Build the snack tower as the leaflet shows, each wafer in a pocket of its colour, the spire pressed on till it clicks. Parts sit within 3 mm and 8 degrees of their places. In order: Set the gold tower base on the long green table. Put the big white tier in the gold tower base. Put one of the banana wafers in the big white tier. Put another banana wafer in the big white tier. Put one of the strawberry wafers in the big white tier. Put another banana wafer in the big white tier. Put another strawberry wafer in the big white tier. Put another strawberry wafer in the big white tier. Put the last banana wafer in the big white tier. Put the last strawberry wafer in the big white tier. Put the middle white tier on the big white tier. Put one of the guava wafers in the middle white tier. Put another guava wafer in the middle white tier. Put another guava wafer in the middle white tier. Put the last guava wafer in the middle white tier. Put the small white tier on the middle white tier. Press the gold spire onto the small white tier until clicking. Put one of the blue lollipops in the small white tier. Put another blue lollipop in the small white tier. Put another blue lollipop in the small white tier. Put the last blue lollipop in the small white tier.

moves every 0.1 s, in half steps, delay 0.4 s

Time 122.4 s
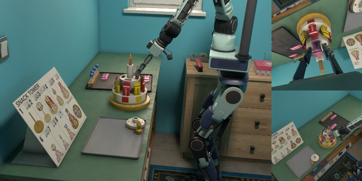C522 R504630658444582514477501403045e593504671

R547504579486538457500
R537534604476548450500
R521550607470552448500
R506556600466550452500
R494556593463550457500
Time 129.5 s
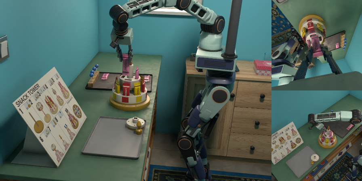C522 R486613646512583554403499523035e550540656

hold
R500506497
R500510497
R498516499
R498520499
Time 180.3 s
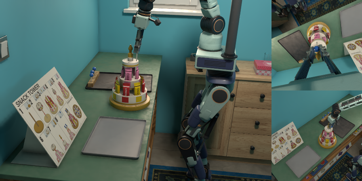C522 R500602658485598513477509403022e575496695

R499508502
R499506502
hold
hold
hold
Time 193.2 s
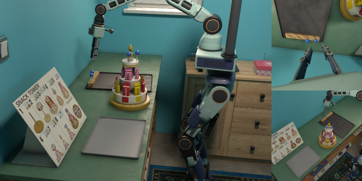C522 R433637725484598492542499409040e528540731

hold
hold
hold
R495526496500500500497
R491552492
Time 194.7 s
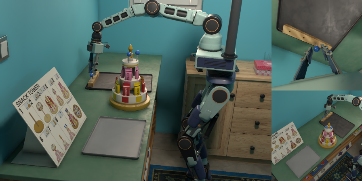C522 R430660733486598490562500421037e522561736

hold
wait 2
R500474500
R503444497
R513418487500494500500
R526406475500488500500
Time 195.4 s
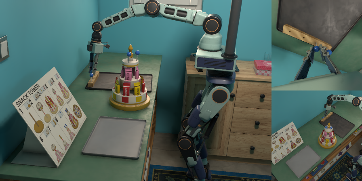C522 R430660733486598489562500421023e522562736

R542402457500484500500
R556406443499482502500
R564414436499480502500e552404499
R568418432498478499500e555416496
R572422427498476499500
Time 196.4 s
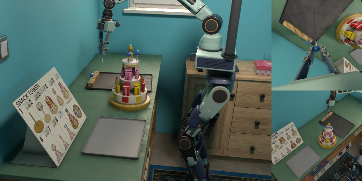C522 R452618711486598486580503440023e545517733

R578444419498476499500
R579450418497476500500
R585458414497476500500
R581474416498478499500
R557508438498484499500
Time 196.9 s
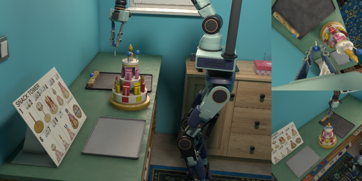C522 R473601689488598482591503458023e562501727

R530534465498490499500
R511528486498494499500
hold
hold
R500500500
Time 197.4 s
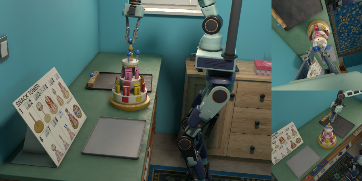C522 R493596670491597479597504476023e571496721

hold
R502504501
R500508503
R500508503
R500506500
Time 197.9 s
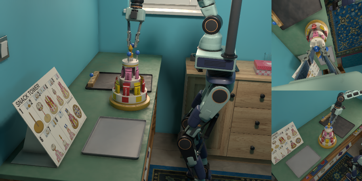C522 R493598669492597479597504477023e571496721

R500506500
R500506500
R500504500
R500504500
R500506500
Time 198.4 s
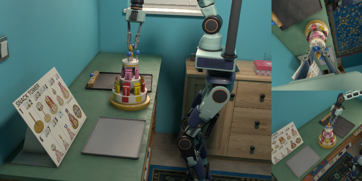C522 R493600669491597479597504477023e570496721

R500510500
R500510500
R500510500
R500510500
R500510500
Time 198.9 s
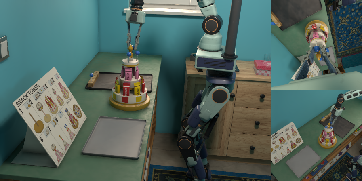C522 R493602669492597479597503477023e569497721

R500508500
R502506501
hold
hold
R499500502
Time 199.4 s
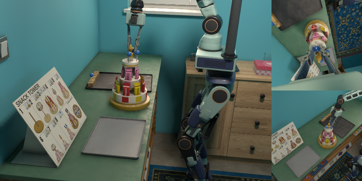C522 R493605669491597479597504477023e568497722

hold
hold
R500500500
R500500500500500500511
hold
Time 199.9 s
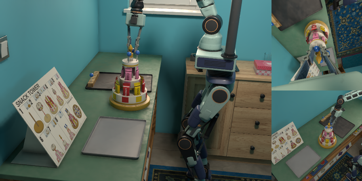C522 R493605669492597478597503477023e568497722

hold
hold
R502486501
R502460504
R492446517500502500506
R471450533500506500500
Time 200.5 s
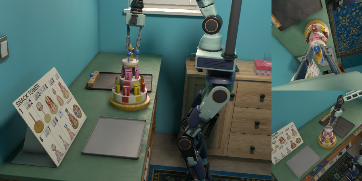C522 R493605669492597478597503477034e568497722

R447480550501510498500
R425524561503514497500
R413554566501516498500
R414568565501514498500
R418572563501514498500
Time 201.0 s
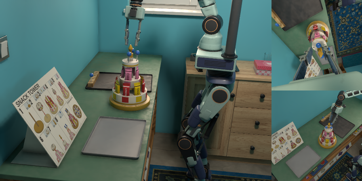C522 R489595674491597479597504474040e570497723

R418576560503516500500
R418578560502516501500
R421578557502516501500
R422580555503516500500
R422582555503514500500
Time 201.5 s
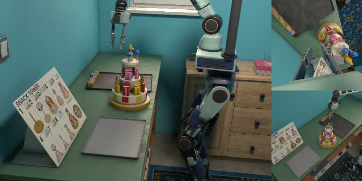C522 R467610692491598481592501461040e549511729

R422582555502514501500
R422582555502516501500
R429578550502514501500
R439568543502512501500
R458546530502508501500
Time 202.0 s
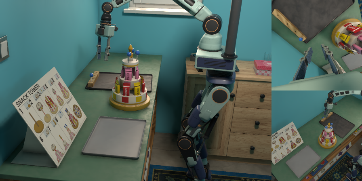C522 R445632708491598484586500449040e531535732

R480520512
hold
hold
hold
R500526503499500502497
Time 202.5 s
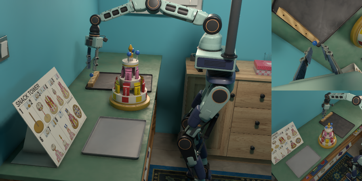C522 R430649719491599486580499440040e522558730

R503552505499500502497
R505556504
R502540501
R500520500
hold
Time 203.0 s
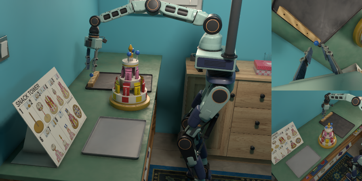C522 R430653719490598486580500440037e521560731

hold
R500500500500500500481
hold
R500500500
hold
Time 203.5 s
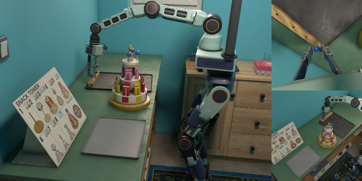C522 R430660720489598486580500440037e521562731

hold
hold
hold
hold
R500472500
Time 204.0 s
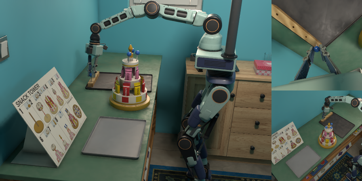C522 R430660720489598486580500440023e521563731

R501442498500498500500
R513414487501482498500
R525402472503462497500
R541398456503446497500
R555402442503436497500e525430497
R561406434503430497500e526436493
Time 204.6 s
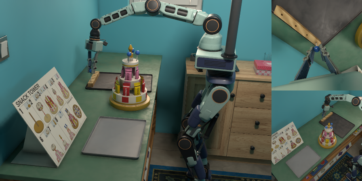C522 R431649718490598485583500445022e523555731

R565412429504428495500e524442483
R569416424504426495500
R570418423505424497500
R573424420504422498500
R574428418504420498500
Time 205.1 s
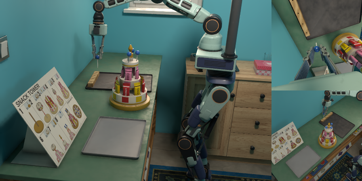C522 R446622703501599486600500501022e530536729

R575432417504422498500
R578438414504424501500
R580448413504426501500
R578464416504428501500
R556502437503444500500
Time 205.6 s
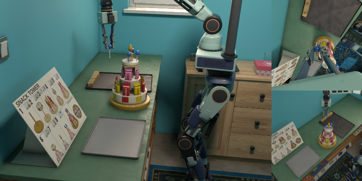C522 R465601681509599494573497568022e538521722

R532534464500464500500
R511530486498484499500
hold
R501500498
R500500500500500500500
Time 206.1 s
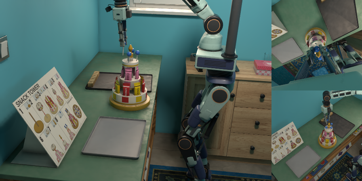C522 R482597662508600503525495597022e544514715

hold
R500504500
R501506498
R501506498
R498506499
R498506499
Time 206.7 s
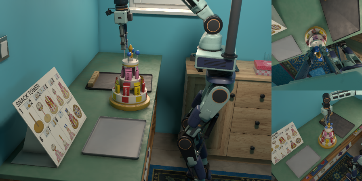C522 R483599662508600503522495597022e543515716

R500504500
R500504500
R499506502
R499508502
R500508500
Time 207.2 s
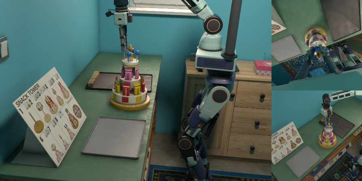C522 R483600662508600503522495597022e543515715

R500510500
R500510500
R500510500
R500510500
R500508500
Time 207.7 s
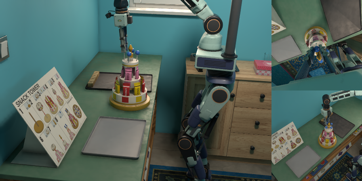C522 R483603662508600503522495597022e542516716

R500506500
hold
hold
hold
R500500500500500500511
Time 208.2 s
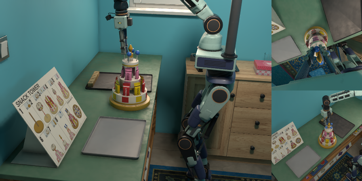C522 R483605662508600503522495597022e542516716

hold
hold
hold
hold
hold
R500484500
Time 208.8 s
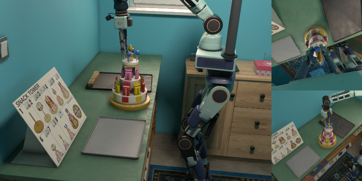C522 R483605662508600503522495597034e542516716

R498454499
R507422503500500500540
R527398511500500500540
R556400522500500500540e562448522
R592424533500500500540e589434533
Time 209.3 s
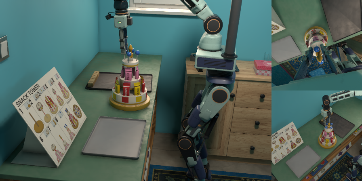C522 R482600662508600503522496597034e543515715

R605450539
R596464537
R567478526
R531492512
hold
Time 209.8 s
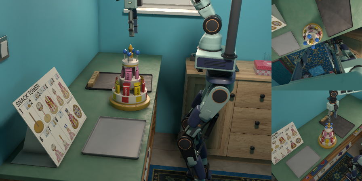C522 R500578668507600502523496597080e564500721

hold
hold
hold
hold
hold
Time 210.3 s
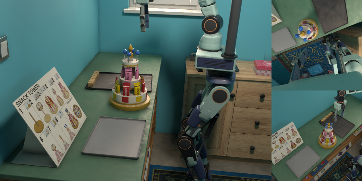C522 R509575672508600502523496597080e574495722

hold
hold
hold
hold
hold
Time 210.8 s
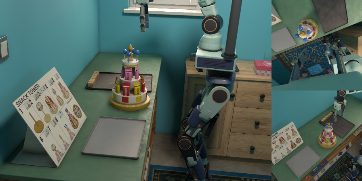C522 R509575672508600502523496597080e574495722

hold
hold
hold
hold
hold
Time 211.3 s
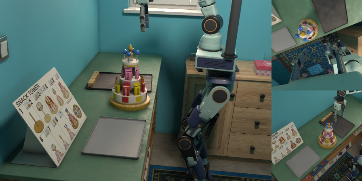C522 R509575672508600502523496597080e574495722

done
